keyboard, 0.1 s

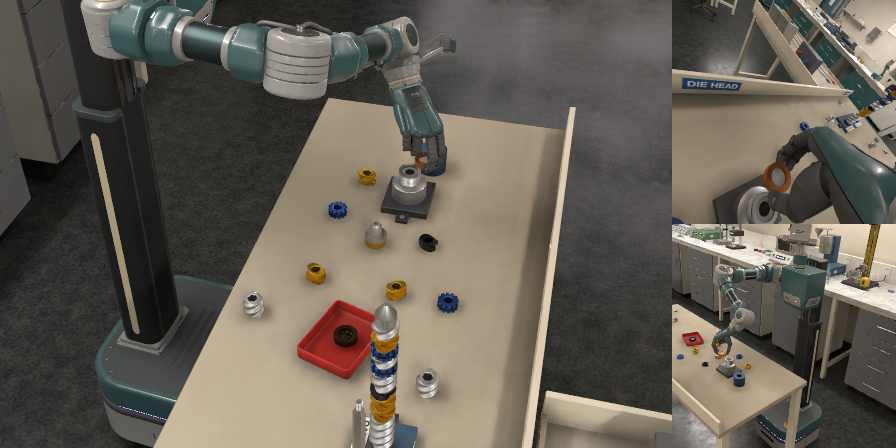R 154 1018 1386, 2 100 1, 39 0 -92, 32, tips 15 22 124, 24 70 125, 6 69 125, -10 42 56, -22 41 51. Base. Camera 1919, -1 65 76, 100 1 0

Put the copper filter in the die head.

> a8 r1 w5 q2 x15
